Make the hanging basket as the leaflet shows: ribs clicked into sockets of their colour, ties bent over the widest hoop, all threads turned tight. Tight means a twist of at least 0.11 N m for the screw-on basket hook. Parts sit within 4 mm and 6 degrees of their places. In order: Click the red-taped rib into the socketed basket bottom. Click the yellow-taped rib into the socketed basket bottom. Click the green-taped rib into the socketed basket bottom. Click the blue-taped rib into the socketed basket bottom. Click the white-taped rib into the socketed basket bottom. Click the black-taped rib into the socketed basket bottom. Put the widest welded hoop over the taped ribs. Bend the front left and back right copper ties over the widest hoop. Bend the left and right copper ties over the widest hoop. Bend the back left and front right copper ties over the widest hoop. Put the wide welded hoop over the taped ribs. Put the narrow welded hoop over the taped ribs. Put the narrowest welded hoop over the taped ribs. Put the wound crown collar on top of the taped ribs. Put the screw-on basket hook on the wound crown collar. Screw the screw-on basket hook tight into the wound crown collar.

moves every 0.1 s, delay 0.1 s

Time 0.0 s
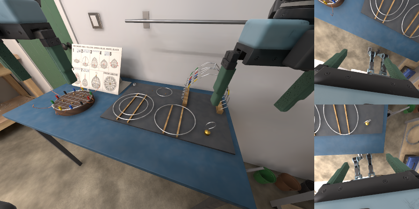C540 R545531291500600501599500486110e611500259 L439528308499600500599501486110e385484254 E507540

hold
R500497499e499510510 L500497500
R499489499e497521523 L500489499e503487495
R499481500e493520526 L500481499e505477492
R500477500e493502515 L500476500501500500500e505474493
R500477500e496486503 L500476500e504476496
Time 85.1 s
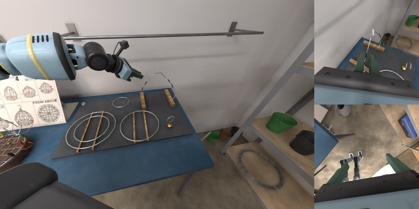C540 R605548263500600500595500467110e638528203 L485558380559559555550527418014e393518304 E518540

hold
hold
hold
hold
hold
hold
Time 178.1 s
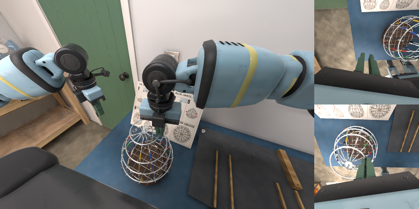C540 R504577307500600500598500480004e576519280 L442578331500600500575500434013e376544298 E518540

R499506499497500491500
R498508499497500490500
R498507500497500491500
R500509500498500494500
R500510500
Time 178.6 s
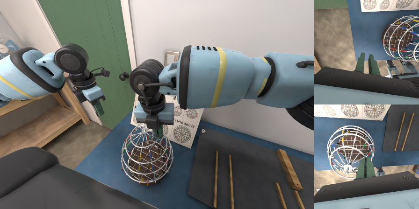C540 R504580307514599495597485480004e568519282 L442578331500600500575500434013e376544298 E518540

hold
R500502500
hold
hold
R500500500499500500510 L500500500500500500523
R500500500499500500509
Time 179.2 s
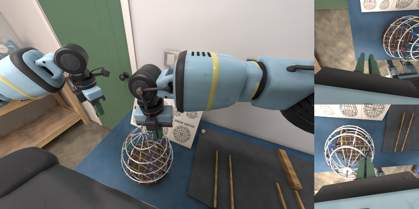C540 R503582307515599495597484481004e567520282 L442578331500600500575500434016e376544298 E518540

hold
hold
R501493500 L502503502500502501500
R501480500 L507507507500506503500
R504467500 L511511511499511505500
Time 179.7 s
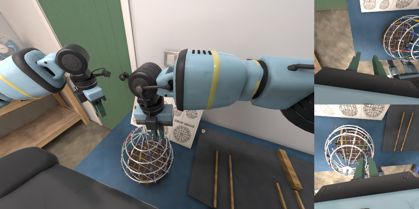C540 R504580307515599494597484481013e567520282 L442579332499600500573500432036e376544298 E518540

R507457500e502475490 L514515514499514506500
R517466499501504500500e514478489 L516517516499515507500
R532488495501510500500 L516516516500516507500
R545509493501515501500 L516516516500516507500
R549520493502518502500 L517517517499516507500e523498517
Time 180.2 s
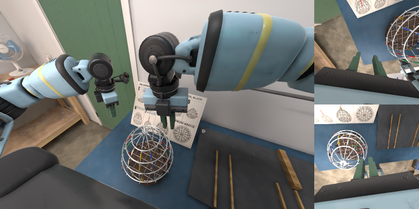C540 R514567306514599494595485471013e574511278 L450587340487599500552507415036e387546308 E518540

R548522493502518502500 L517516517499516507500e523493516
R547522493502517501500 L516515517500516507500e524491515
R547522492501517501500 L515516517500515507500e525495514
R547522493501518501500 L515516517500515507500e525499513
R547522493502518501500 L516516517500516507500
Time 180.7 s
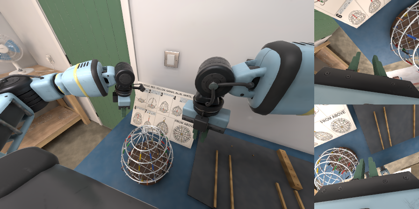C540 R539578302509599494580489442013e599516269 L458595349475597504524510404036e400544317 E518540

R546521494502517501500 L516515516500516506500
R541519494502515501500e532510475 L514513514500514505500
R532516495501512501500e524508479 L511511512500511505500
R520509497501507500500e514505487 L507508508500507503500
R508503499500503500500e505502495 L503502504500503501500
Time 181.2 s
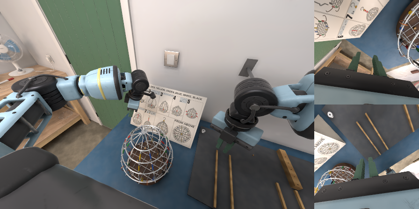C540 R560588299505600495562493422013e618522257 L465602357466594511498511401036e412546322 E518540

Re502502499
hold
hold
hold
hold
L501500500
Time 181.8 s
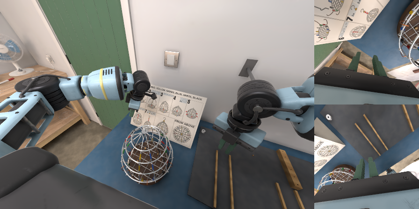C540 R561589298505600495561493421013e619523255 L466603357466594511497511401036e413546322 E518540

hold
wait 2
B500499499
B498495495
R501500500 L500500499 B497489489
B495483483
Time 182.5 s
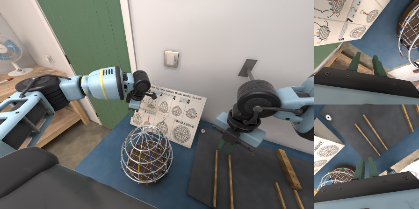C540 R561589298506600495561493421013e619522255 L466603357466594511497511401036e414546322 E518540

B494478477
B492474472
B491470469
B490467466
B489465464
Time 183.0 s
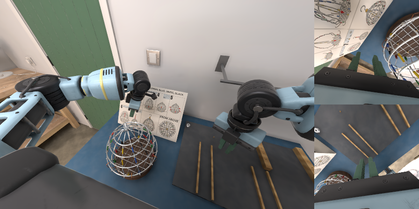C540 R562589298505600495561493421013e619523255 L466603357466594511497510401036e414546322 E518540

B489464462
B489464462
B489465463
B490467465
B491469467
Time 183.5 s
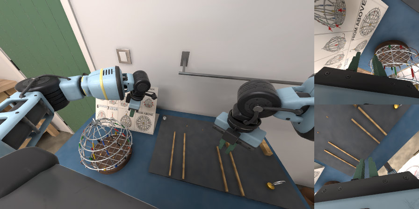C540 R561589298505600495561493421013e619523255 L466603357466593511497511401036e413546322 E518540

B492473471
B493477475
B494481481
B496486486
B498492492
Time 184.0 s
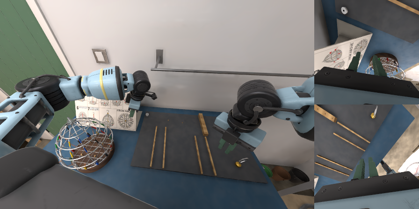C540 R561589298505600495561493421013e619523255 L466603357466593511497511401036e413546322 E518540

hold
hold
hold
hold
hold
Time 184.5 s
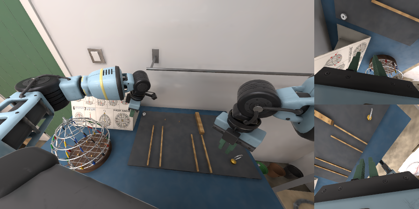C540 R561589298505600495561493421013e619523255 L466603357466594511497511401036e414546322 E518540

hold
hold
hold
R509507502500503500529 L504507508500504502500
R519514504501507501500 L508514517500509504500
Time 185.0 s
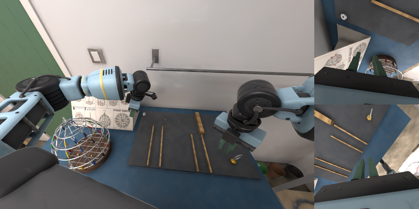C540 R562589299505600495561493421013e619523255 L466603357466593511497511401036e413546322 E518540

R528521506501511501500 L513520524499512505500
R532524508502512501500 L515522528499514506500
R533526509502513501500 L515525530500515507500
R534527508502513501500 L515525531500516507500
R534526508502513501500 L515524531500516506500
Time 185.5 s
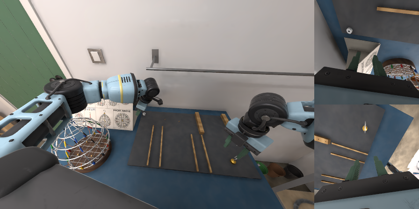C540 R577601302502600497543496410042e626530249 L473615371460590519472507404036e426550325 E518540

R535526508502513500500e508511490 L516525531500516506500
R533525508502513500500 L515525530500515506500
R530523508502512501500 L515523528500514506500
R525520506501510501500 L512519523500512505500
R519514504501507500500 L509514517500509504500
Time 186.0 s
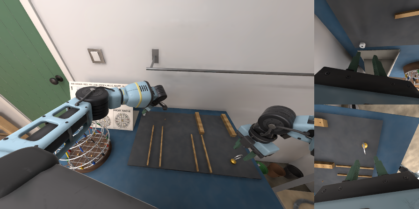C540 R595614306500600499521499402042e631537243 L481628386456585529447501415036e445558325 E518540

R510507502 L504507510501505502500
hold
L500500501
hold
hold
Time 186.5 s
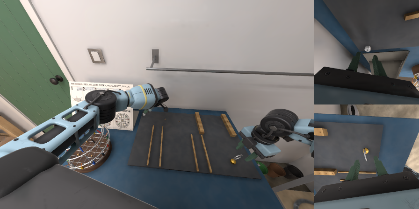C540 R598617307500600500517500401042e632539242 L482630390456584532442500419036e452561324 E518540

hold
hold
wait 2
R500512502 L496507502
R501525503 L491515504
R501535502 L489519505
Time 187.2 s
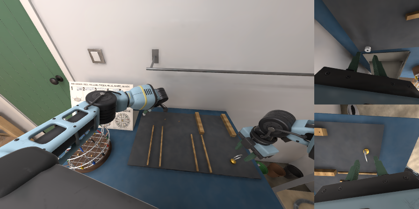C540 R598620308500600500517500401042e631540243 L481632391456584532442500419036e452561324 E518540

R501538501 L489518506
R500536499e496514507 L491516505
R500530499 L493513505
R500520500 L495510504
R499515499 L496509503
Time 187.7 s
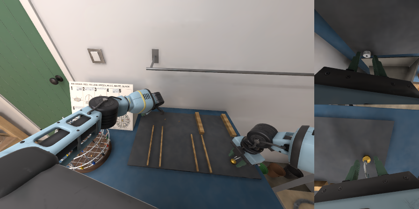C540 R599638308500600500517500401042e629548246 L476641393456584532442500419036e452566322 E518540

R500507500
hold
R500500501
hold
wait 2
R500500500500499500460 L499502500500500500464
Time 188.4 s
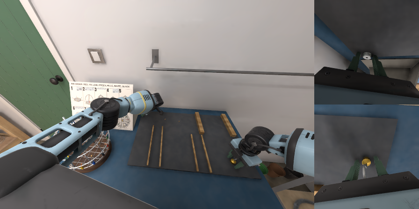C540 R598641308500600500517500401042e629550247 L476642394456584532441500419036e453568322 E518540

R500500500500499500460
R500500500500500500468
hold
R500495501 L500494501e497492502
R500485501 L501481500
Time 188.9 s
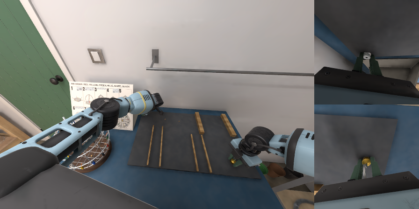C540 R598641308500600500517500401023e629550247 L476642394456584532442500419019e453568322 E518540

R500476500 L503467497500502499500
R500473498500499500500 L507463490500505500500
R499470497500496500500 L512462482500508500500
R498466495500493501500 L518463474500511500500
R497464493500490500500e504481491 L521463470499513500500
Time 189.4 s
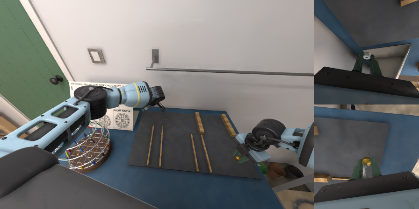C540 R598627307500600500521500402023e631545244 L480625388459584536434501425019e444557325 E518540

R497463491499489500500 L522464468499514501500e485474501
R496462491499488500500 L522464468500515500500e489474501
R496462491500487500500 L522464468500515500500
R496462491500487500500 L522464468499514500500
R496461491500487500500 L523464468499514501500
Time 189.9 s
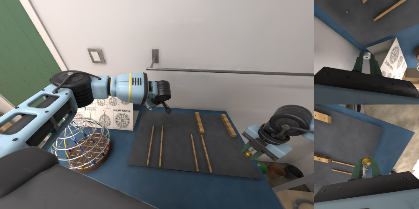C540 R596605302500600501544501410023e634534236 L492603370472584547415501447019e435542326 E518540

R496462491499487500500 L523465468500514501500
R496462491499487500500 L523464468500515500500
R496462491500488500500e500483491 L523464467499515500500
R497462491500488500500 L523464467499514500500
R496461491500487500500 L523464467500514500500e509477496
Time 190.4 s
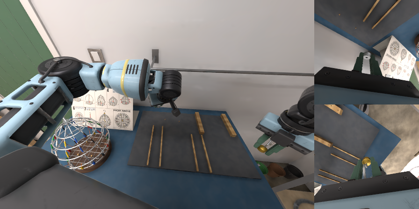C540 R594584297500600501564500423023e634526231 L505584352485584552404500471019e437532325 E518540

R496462491499487500500 L523464468500514500500e510476495
R497464491499488500500 L522465468500514500500
R497465492500489500500 L522466468500514500500
R497470493500490500500 L520470471500513500500
R498477495500492500500 L516475477500510500500
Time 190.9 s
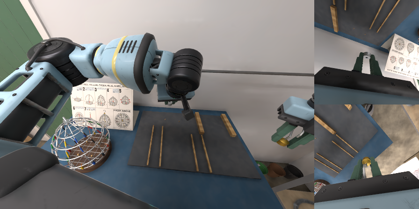C540 R592565292500600500579500439023e634520228 L516566336499584555400500497019e442521322 E518540

R498486497500495501500 L510484486500506500500
R499494499
L501499499
hold
hold
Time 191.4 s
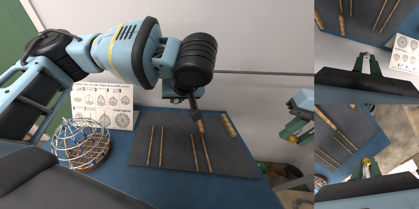C540 R592562291500600500582501443023e633519227 L519562332501584555400500502019e444518321 E518540

B500501501
B499504502
B497508504
B495513506
B494517509
R498499500500500499500 B493521511
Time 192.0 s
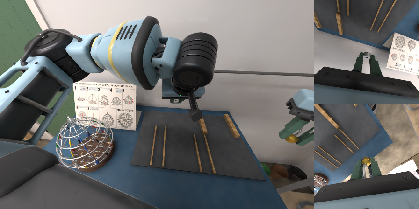C540 R592562291499600500582501443023e634519227 L519562332501584555400500502019e445518321 E518540

B492524513
B490527515
L499500500 B489530516
B488533517
B487535519
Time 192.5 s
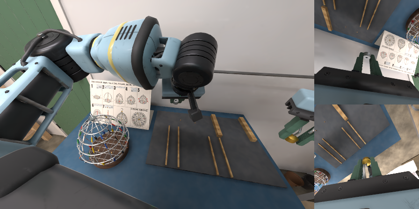C540 R592562291500600500582500443023e635519227 L519562332501584555400500502019e446518322 E518540

B487536520
B487537520
B486538520
B486539521
B486538521
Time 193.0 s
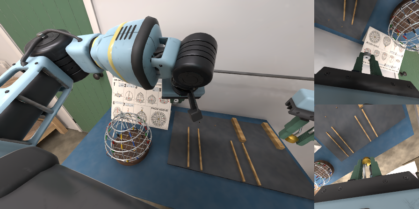C540 R592562291500600500582500443023e635519227 L519562332501584555400500502019e447518322 E518540

B486537520
B487536519
B488534518
B489532517
R501500500 B490529515
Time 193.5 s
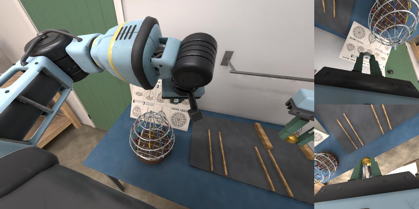C540 R592562291500600500582500443023e635519227 L519562332502584555400501502019e446518322 E518540

B491526514
B492523512
B493519510
B494515508
B496511506
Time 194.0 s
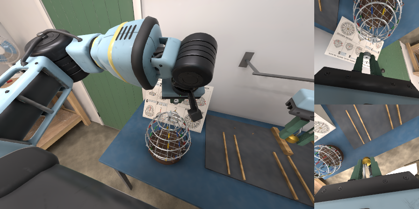C540 R592562291500600500582500443023e635519227 L519562332502584555400501502019e445518322 E518540

B498507504
hold
hold
hold
hold
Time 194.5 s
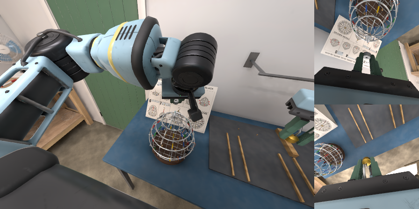C540 R592562291500600500582500443023e633519228 L519562332501584555400500502019e444518321 E518540

hold
hold
hold
hold
R499500498 L502508499
R498500496500501500500 L504516498
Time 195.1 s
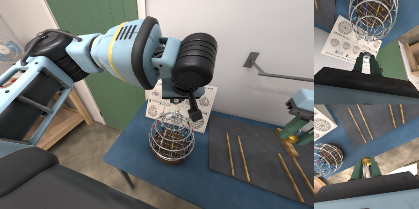C540 R592562291500600500582500443023e633519228 L519562332501584555400500502019e444518321 E518540

R499500496 L503519498499501501500
R499499496 L501516499
L500510500500500500500
hold
R500500500
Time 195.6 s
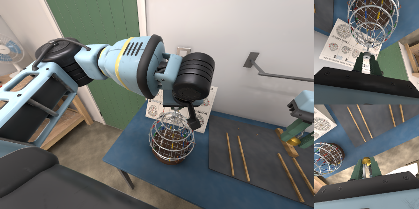C540 R591562290500600500581500442023e634519227 L520570331501584554400500503019e445522322 E518540

hold
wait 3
L500504500
L499507501
L499508501
L500506500
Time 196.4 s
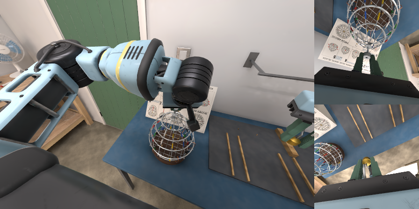C540 R591562290500600500581500442023e634519227 L520572332501584554400500502019e445523323 E518540

L500506500
L500505500
L500503500
hold
hold
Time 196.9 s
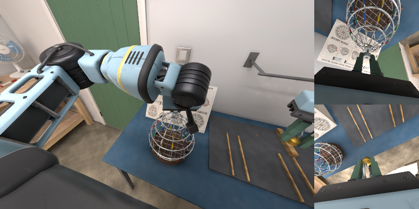C540 R591562290500600500581500442023e634519227 L520574331501584554400500503019e445525323 E518540

L500504500
L500508500
L500510500
L500508500
L500505500
hold
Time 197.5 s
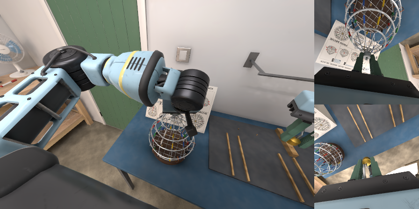C540 R591562290500600500581500442023e634519227 L520578331501584554400500502019e445527324 E518540

hold
hold
L500501500500500500513
hold
hold
hold
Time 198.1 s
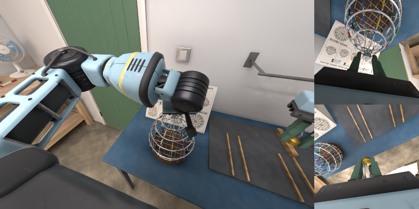C540 R591562290500600500581500442023e634519227 L520578331501584554400500502032e446527324 E518540

R494499503500498500500 L500494496
R482499510500494500500 L500483489
R470499517500490500500 L494473485e498481495
R462499522500487500500 L483471485e487471492
R457499525500485500500e476489538 L470476492e470473491
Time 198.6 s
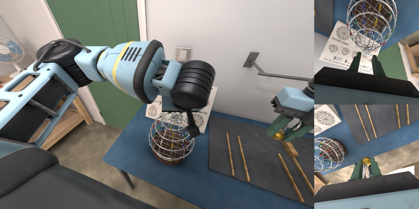C540 R582561295500600500587500451023e630517233 L518570327501584555400500503032e445522322 E518540

R456499525500485500500e473489538 L459484501e456486494
R455500526500485501500e471493537 L451491508e448497497
R456500526500484501500e469495536 L449493510
R456500526501484500500 L450493509
R456499526501485500500 L450492508
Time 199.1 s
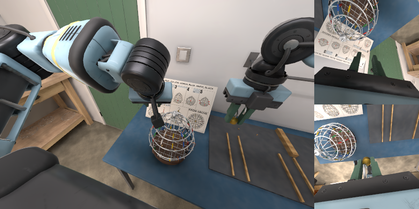C540 R559561308500600499598500478023e616513253 L495563328502584554400500503032e423516319 E518540

R456500525500485500500 L450493509
R457499525501484500500 L450493509
R457500526501484500500e459500526 L450493509e448512474
R456499526501485501500e456500524 L450492509e449513470
R459502524500486500500 L450493509e454515468
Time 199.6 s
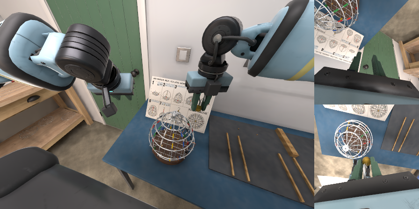C540 R535561322500600500600500507023e595513270 L468559333502584554400500503032e393522309 E518540

R463508521500487500500 L451493508
R472514516501490500500 L457494507
R485520509501494500500 L467496506
R495517504 L479496504
R500509501
